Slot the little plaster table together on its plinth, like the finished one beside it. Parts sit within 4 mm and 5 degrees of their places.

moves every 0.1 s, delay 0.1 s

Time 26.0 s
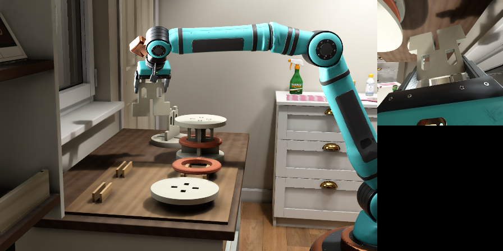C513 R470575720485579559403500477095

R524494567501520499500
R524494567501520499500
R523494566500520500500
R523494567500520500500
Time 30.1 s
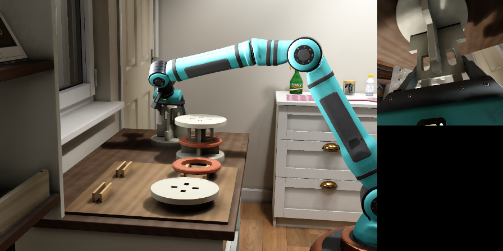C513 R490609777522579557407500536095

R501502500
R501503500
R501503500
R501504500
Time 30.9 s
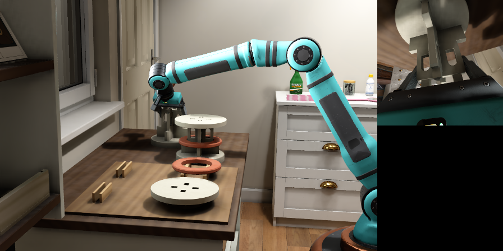C513 R489611777522579557407500536095

R501504500500499500500
R501503500
hold
hold
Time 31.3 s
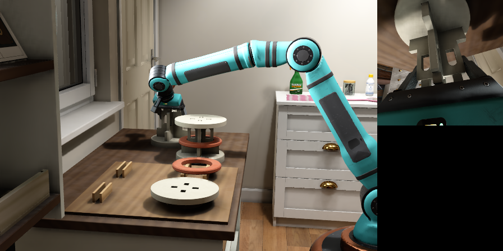C513 R489613777522579557406500535095

R501499500
hold
hold
hold
R501498500
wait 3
R501498500500500500514
hold
hold
R500493498
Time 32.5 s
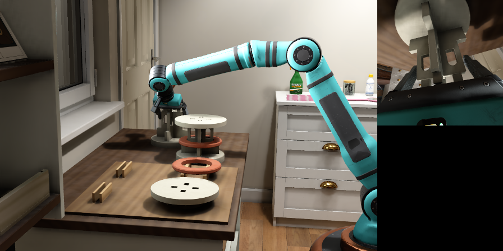C513 R489613777522579557406500535109

R499483494
R498468487500499501500
R498454480499498502500
R503449471497495504500
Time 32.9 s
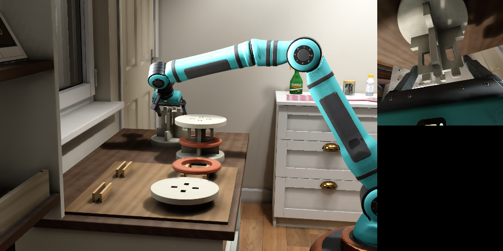C513 R489608775522579557406500535109

R510452464494492507500
R518463460492489510500
R523473459490487513500
R525481459489487515500
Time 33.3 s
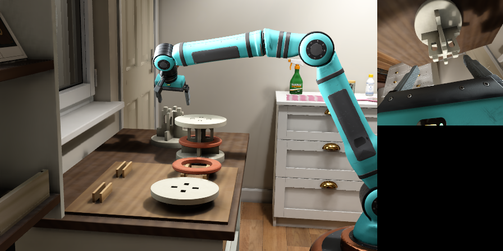C513 R491592763511583554404495527109

R526484460489487515460
R526486460490487516460
R526487459491487516462
R525487458491488517500
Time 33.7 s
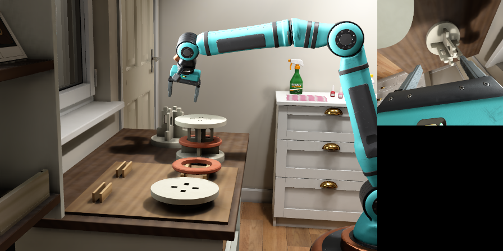C513 R500586749488589544403480513082

R525487458491488518500
R524489458491489518500
R524490458491489519500
R523491457491490519500
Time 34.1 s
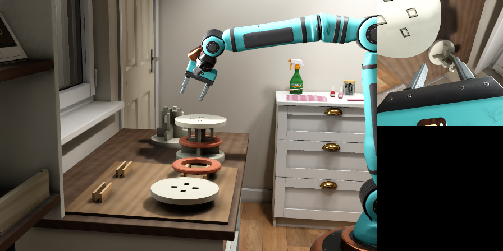C513 R508582734463588531408461502066

R523492456492490519500
R523493456492491519500
R523495456493492520500
R523497455492493521500
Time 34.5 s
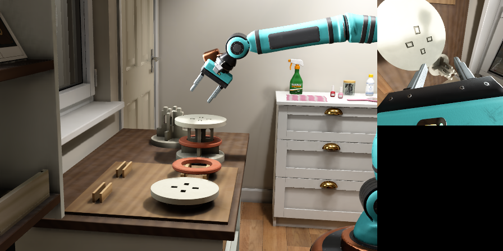C513 R516580719441579517419441496066

R522498453493493521500
R522501452492494521500
R522503451493495521500
R521506453493496520500
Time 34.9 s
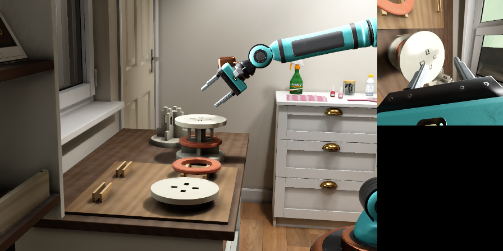C513 R523579702422562506437422496066

R519508456494497517500
R516510459494497515500
R516514457494498515500
R517519452495500516500
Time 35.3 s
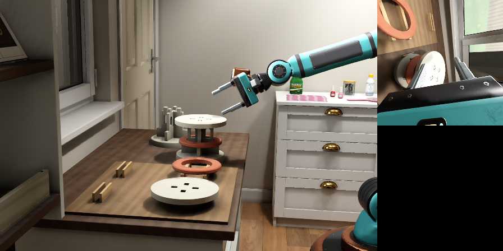C513 R529582687410544498456410500066

R517525447495502515500
R516530446496504513500
R514536448498505510500
R512541451501507508500
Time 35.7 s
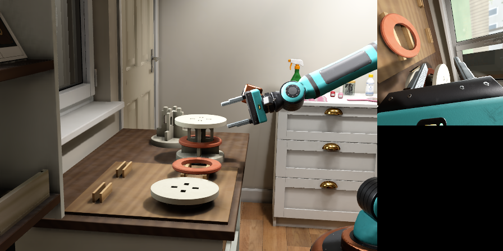C513 R535591670404527498473404506066

R509544455503508505500
R506544460505509503500
R503538467505508502500
R502529476505506501500
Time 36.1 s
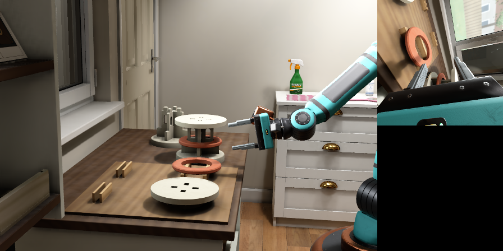C513 R538606654402519509481402506066

R501518485
hold
R501502498500501500500
hold
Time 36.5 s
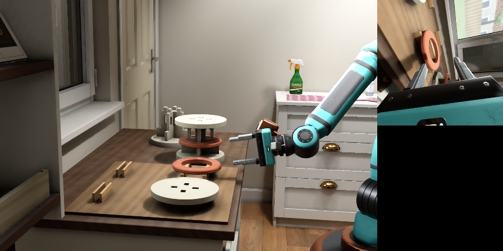C513 R538614647403518515482402503066

R501498500500500500500
R501498500
R500504501
R497515501
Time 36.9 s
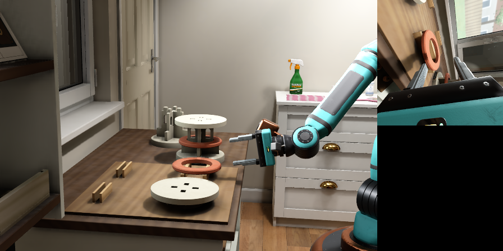C513 R538614647403518515482402503066

R491522502
R484523502
R478517504
R473508504
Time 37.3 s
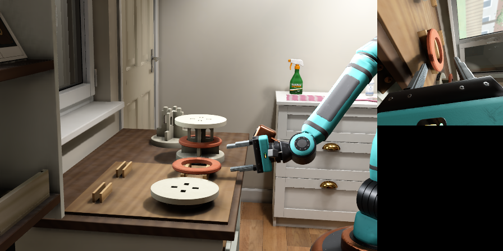C513 R535621648403518515482402503066

R473502505
R475498504
R483498503
hold
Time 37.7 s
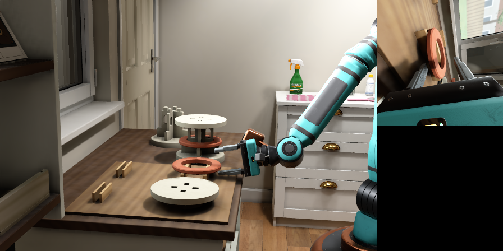C513 R526623649403518515482402503066

hold
R501498500500500500460
R501498500500500500460
R501499500500500500460
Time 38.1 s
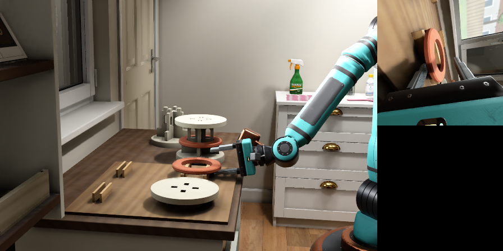C513 R523623650403518515482402503065

R501499501500500500460
R501499501500500500475
hold
hold
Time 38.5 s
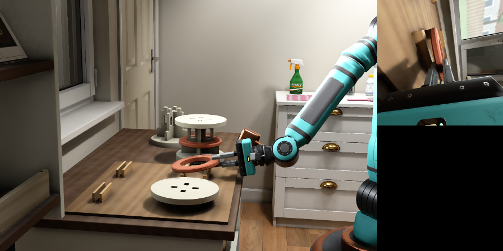C513 R523623650403518515482402503014

R502491500
R502480500
R503464503
R506452508500499501500
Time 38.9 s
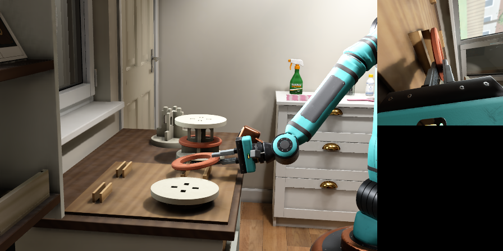C513 R523620650403519515481402503014

R511443516500499502500
R516442524500498503500
R519445532500498503500
R518448537500497503500
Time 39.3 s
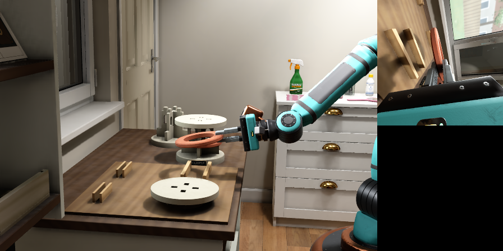C513 R527601655402517513483402502014

R514453543500497503500
R509459549500497503500
R504467552500497504500
R500474552500497503500
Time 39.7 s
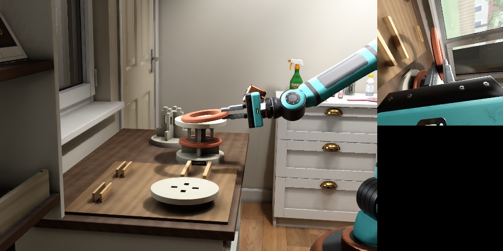C513 R531586671401514509486401502014

R498480550500497503500
R497485547500498503500
R496487546500498503500
R495488545500498503500
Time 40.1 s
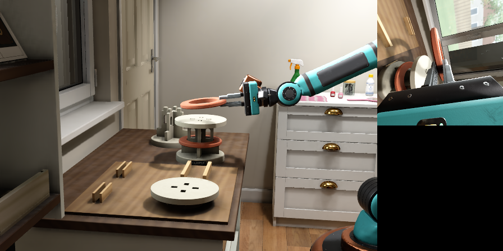C513 R530579688401511505489401501014

R493489547500497502500
R493490549500497502500
R491491553500497502500
R490492557500497503500
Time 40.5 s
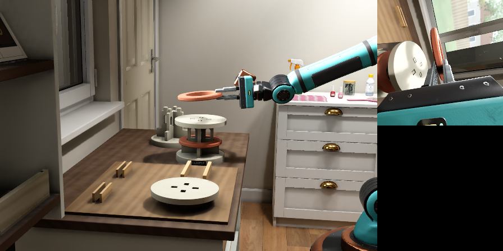C513 R528576705400509501491400501014

R488493561500497503500
R487495562500497503500
R485497562500497503500
R484500561500497503500
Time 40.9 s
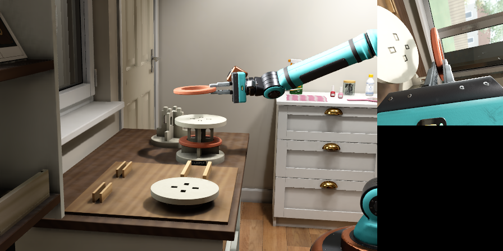C513 R523574726400506497494400501014

R481505560500497503500
R479509559500497503500
R477515556500497503500
R475520554500498503500
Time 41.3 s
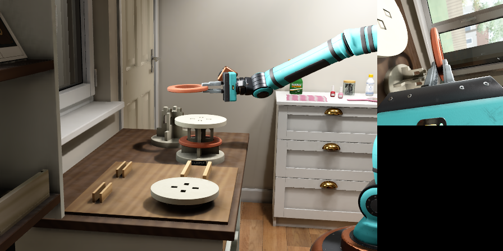C513 R516576748400503492497400500014

R473524551500498503500
R472528548500498502500
R474529543500498502500
R477529536
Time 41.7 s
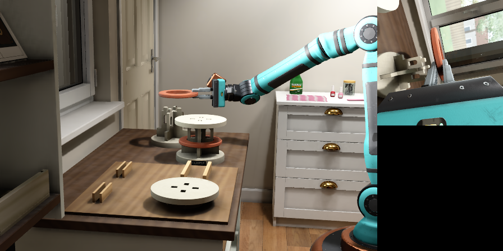C513 R507585766401501489499400500014

R485527525
R492523513500500501500
R498515504
R500507500
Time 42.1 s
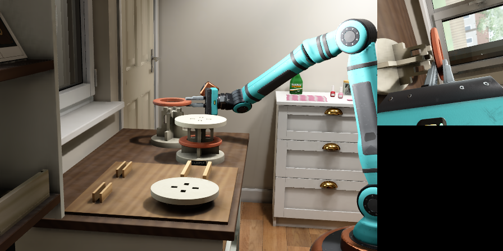C513 R501595774401500488500400500014

hold
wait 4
R500498498
hold
hold
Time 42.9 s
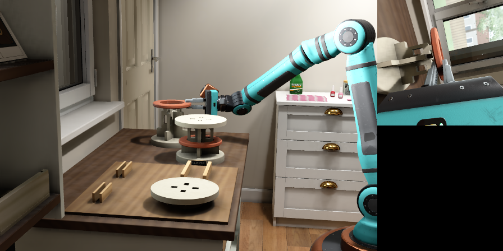C513 R501596774401500488500400500014

hold
R502508500
R503518500
R502529500
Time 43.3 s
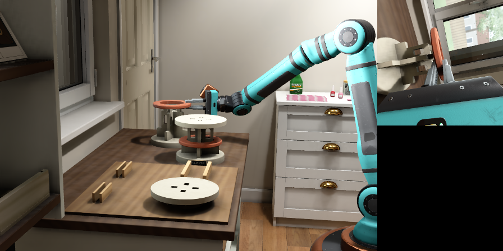C513 R501598774401500488500400500014

R501534500500500500500
R501537499
R501537499
R501532499
